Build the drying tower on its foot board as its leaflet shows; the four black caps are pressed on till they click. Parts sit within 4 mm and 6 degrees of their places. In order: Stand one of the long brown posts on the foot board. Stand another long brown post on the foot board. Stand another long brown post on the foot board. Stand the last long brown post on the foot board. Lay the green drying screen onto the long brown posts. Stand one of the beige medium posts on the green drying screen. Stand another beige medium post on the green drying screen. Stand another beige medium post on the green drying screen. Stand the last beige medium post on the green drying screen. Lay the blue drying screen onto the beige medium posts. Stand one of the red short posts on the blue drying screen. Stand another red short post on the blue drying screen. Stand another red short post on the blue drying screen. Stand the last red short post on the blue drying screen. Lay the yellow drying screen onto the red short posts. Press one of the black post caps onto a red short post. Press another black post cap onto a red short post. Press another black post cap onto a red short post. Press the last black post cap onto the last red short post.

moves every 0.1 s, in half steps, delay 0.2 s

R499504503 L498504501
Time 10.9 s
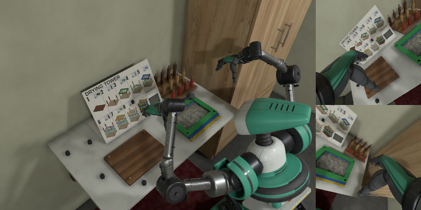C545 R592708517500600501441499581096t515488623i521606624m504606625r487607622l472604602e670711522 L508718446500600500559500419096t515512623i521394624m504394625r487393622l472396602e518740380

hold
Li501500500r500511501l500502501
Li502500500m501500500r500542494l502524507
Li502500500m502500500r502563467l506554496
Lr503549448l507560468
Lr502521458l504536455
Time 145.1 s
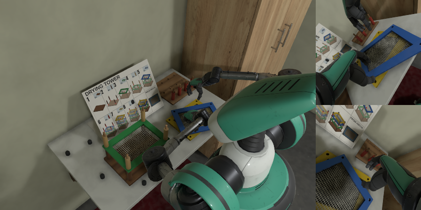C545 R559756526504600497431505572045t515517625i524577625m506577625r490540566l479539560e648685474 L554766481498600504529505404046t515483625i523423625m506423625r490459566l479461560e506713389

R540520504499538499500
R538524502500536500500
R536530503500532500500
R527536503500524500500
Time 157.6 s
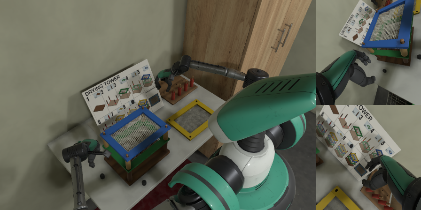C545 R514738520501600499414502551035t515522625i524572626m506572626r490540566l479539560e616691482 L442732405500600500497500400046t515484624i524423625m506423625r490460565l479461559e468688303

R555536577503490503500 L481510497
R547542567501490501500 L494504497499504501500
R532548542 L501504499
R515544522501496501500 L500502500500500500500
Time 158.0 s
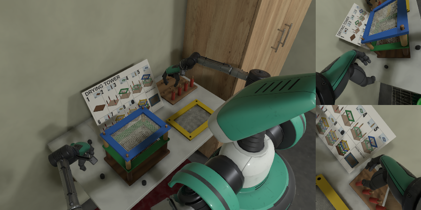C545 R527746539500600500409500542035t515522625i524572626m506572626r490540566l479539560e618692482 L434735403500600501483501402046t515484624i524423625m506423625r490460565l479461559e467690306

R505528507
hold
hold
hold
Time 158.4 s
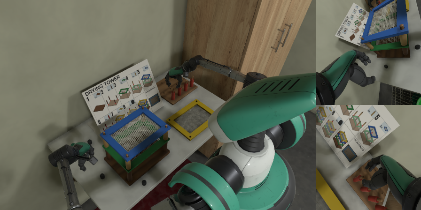C545 R530753544499600500408500540035t515522625i524572626m506572626r490540566l479539560e616695481 L434735403500600500482500402046t515484624i524423625m506423625r490460565l479461559e467690307

R503518500
R506536500
R507550498
R504556498
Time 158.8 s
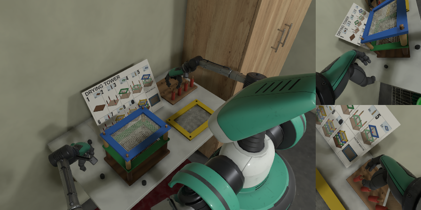C545 R530755544500600500408500540035t515522625i524572626m506572626r490540566l479539560e616695481 L434735403500600500482500402046t515484624i524423625m506423625r490460565l479461559e467690307

R503560500
R501558501
R499550501
R499540501
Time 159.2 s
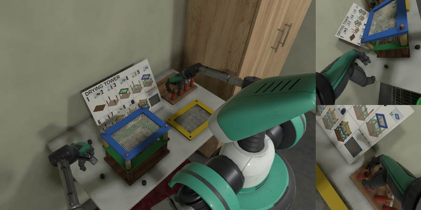C545 R531766544500600500408500540035t515522625i524572626m506572626r490540566l479539560e614700480 L434735403500600500482500402046t515484624i524423625m506423625r490460565l479461559e467690307

R500524500
hold
hold
hold
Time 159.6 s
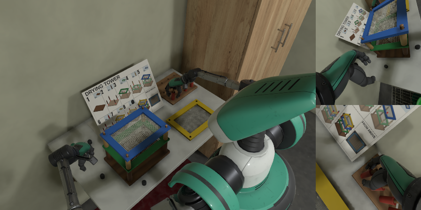C545 R531773544500600500408500540035t515522625i524572626m506572626r490540566l479539560e611703478 L434735403500600500482500402046t515484624i524423625m506423625r490460565l479461559e467690307

Rt500508500i500493500m500494500
Rt500512500i500487500m500488500
Rt500505499i500497499m500498499r500500499
Rt500510497i499495498m500495498r500500498l500500498
Rt500500499i500498500m500495500r499500500l501500500
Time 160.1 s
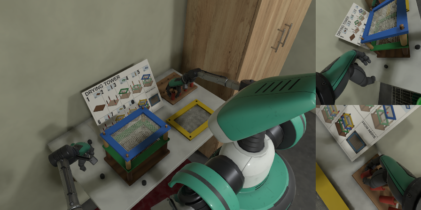C545 R531773544500600500408500540023t515528625i524565626m507566626r490540566l479539560e611703478 L434735403500600500482500402046t515484624i524423625m506423625r490460565l479461559e467690307

Rt500504499i500495499m500496499
Rt501510497i499493498m499495498r500500498l500500498
Rt501514496l500500497
R500492500m500496498r500500497
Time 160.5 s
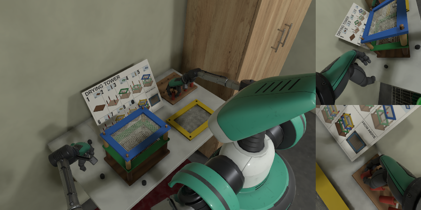C545 R531773544500600500408500540016t515531624i524561625m507563625r490540566l479539559e611703478 L434735403500600500482500402046t515484624i524423625m506423625r490460565l479461559e467690307

R499472499r500500497l501501498
R490450488m500495498r500500497l501501498e525468512
R476436470t501513496m500494498r500500497l501501498e529462513
R461434451499500499500i499494498r500500497l500500498e522468509
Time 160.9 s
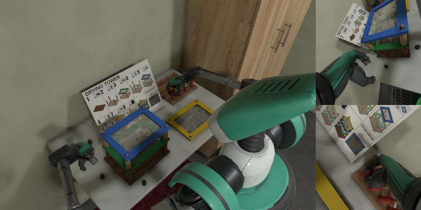C545 R531769543499600500408499540015t515533623i523561625m506563625r490540562l479540556e612702479 L434735403500600500482500402046t515484624i524423625m506423625r490460565l479461559e467690307

R446440435t502514496i499493498l500500498
R439446428r500501497l500500498
R437450424l500501498
R437448427
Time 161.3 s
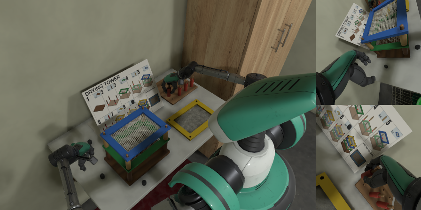C545 R522755532500600500408500540014t515533624i523561625m507563625r490540559l479540553e616696481 L434735403500600500482500402046t515484624i524423625m506423625r490460565l479461559e467690307

R437448427
R437448424t501513496m499493497r499501499l500501499
R437450424e468482506
R437448424e459480506
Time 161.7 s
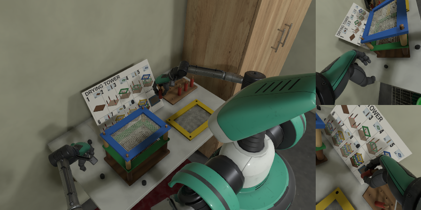C545 R510744516500600500408500540014t515533624i523561625m507563625r490541557l478541551e614694482 L434735403500600500482500402046t515484624i524423625m506423625r490460565l479461559e467690307

R437448427e453482504
R437448427e448482501
R438450425
R437452424
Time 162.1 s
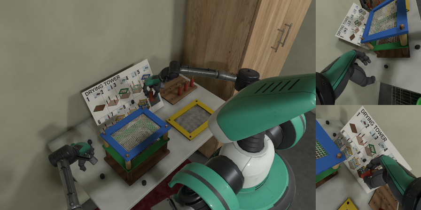C545 R497733500500600500409500540014t515533624i523561625m506563625r490542556l478542551e606691482 L434735403500600500482500402046t515484624i524423625m506423625r490460565l479461559e467690307

R435456422
R434460424
R434466421499498499500
R431470418e424476477
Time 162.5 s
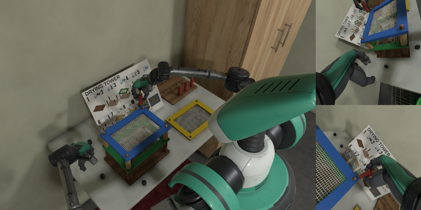C545 R484723484500600500408500540014t515533624i523561625m506563625r490542556l478542551e593688481 L434735403500600500482500402046t515484624i524423625m506423625r490460565l479461559e467690307

R431474418500500500500e424474471
R431476418e423476465
R430476417e424476458
R431478416
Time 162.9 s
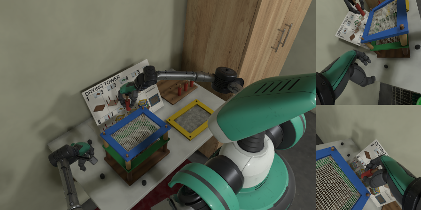C545 R472717469500600500408500540014t515533624i523561625m506563625r490542556l478542551e578684475 L434735403500600500482500402046t515484624i524423625m506423625r490460565l479461559e467690307

R431474418
R432478420
R435482422e432464435
R447498436e451458447
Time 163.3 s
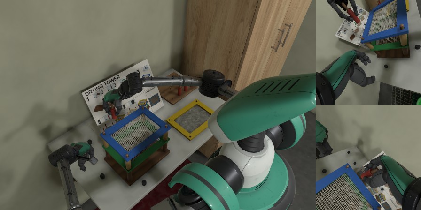C545 R457711449500600500408500540014t515533624i523561625m506563625r490542556l478542551e562680464 L434735403500600500482500402046t515484624i524423625m506423625r490460565l479461559e467690307

R467518459e473470467
R484528482e489486485
hold
R500506500
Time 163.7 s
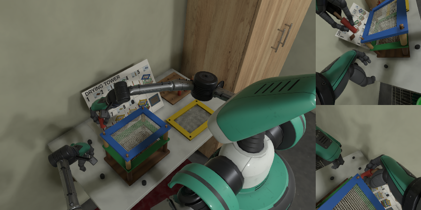C545 R448711437500600500408500540014t515533624i523561625m506563625r490542556l478542551e552674453 L434735403500600500482500402046t515484624i524423625m506423625r490460565l479461559e467691307

hold
hold
R503514500501500501500e503492506
R506528500502500504500e508490512
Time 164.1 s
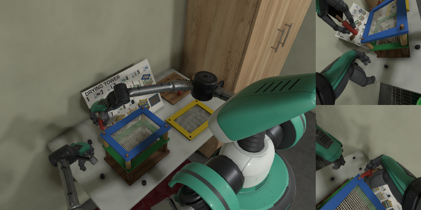C545 R447713437500600500408500540014t515533624i523561625m506563625r490542556l478542551e551673452 L434735403500600500482500402046t515484624i524423625m506423625r490460565l479461559e467690307

R506534500502500504500e510498512
R504530501502500504500
R503528500
R500526500
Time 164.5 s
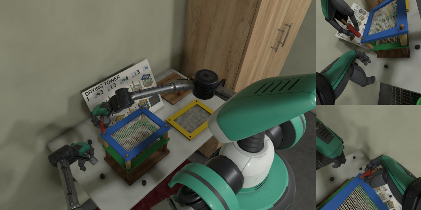C545 R448717437497600501408497540014t515533624i523561625m506563625r490542556l478542551e553673454 L434735403500600500482500402046t515484624i524423625m506423625r490460565l479461559e467690307

R500526500
R500524500
R501514501
hold
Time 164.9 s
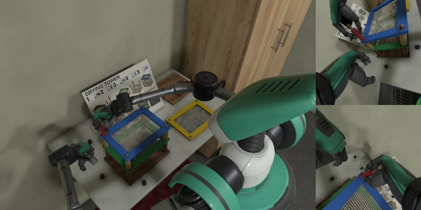C545 R448723436497600502408496540014t515533624i523561625m506563625r490542556l478542551e553675454 L434735403500600500482500402046t515484624i524423625m506423625r490460565l479461559e467690307

hold
R500504500
Rt501509497i499494498m500495498r500501500
R500502500t500503499i500498499m500498499
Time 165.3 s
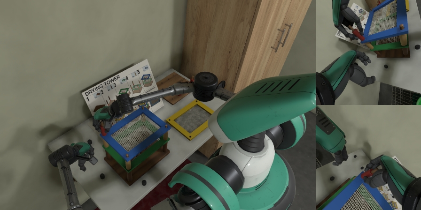C545 R448724437497600502408496540014t515533624i523561625m506563625r490542556l478542551e553676455 L434735403500600500482500402046t515484624i524423625m506423625r490460565l479461559e467690307

R500500500t500499500i500501500m500501500r500499500
Rt500499500i500502500r500499500
Rt500499500i500502500m500502500
R501500499t500498500i500502500m500502500
R501496499t500494500i500506500m500506500r500500501l500499501
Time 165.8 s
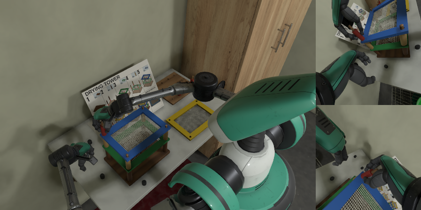C545 R448723437497600502408496540018t515531624i524563625m506564625r490541556l478542551e553676454 L434735403500600500482500402046t515484624i524423625m506423625r490460565l479461559e467690307

R500480500t500492500i500508500m500507500r500499504l501497503
R501460501t500493500r500501505l501498505
R501434501r500499506l500499503
R509418508l500501504e503452503
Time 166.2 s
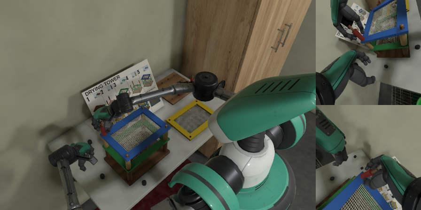C545 R448722437497600502408496540029t515526624i524569625m506570625r490541558l478541552e553675454 L434735403500600500482500402046t515484624i524423625m506423625r490460565l479461559e467690307

R530438533501502499500t500499501r500498503l500500503
R554476563501504499500r500500502
R569510579500506500500r500500502l500500502
R572526584499506499500l501500501
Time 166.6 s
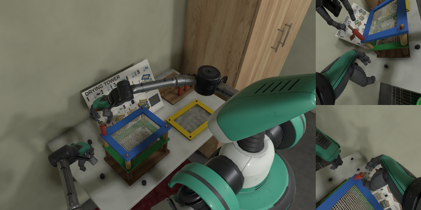C545 R450707439497600502409496541036t515522624i524572625m506572625r490540564l478540557e555668457 L434735403500600500482500402046t515484624i524423625m506423625r490460565l479461559e467690307

R572534584499506499500l501500501e573514556
R570536583499504499500e575510549
R572536582499504499500l500499501e577510543
R572534582499506499500
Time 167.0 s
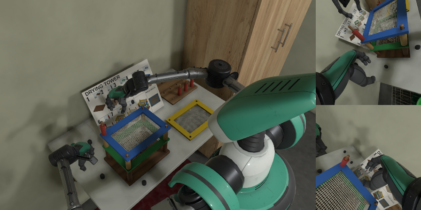C545 R464711457497600502410496544036t515521625i524572625m506572625r490540566l479540559e569671470 L434735404500600500482500402046t515484624i524423625m506423625r490460565l479461559e467690307

R573536583499506499500
R572534584499506499500
R570534583499506499500
R569534582501506499500e570506515
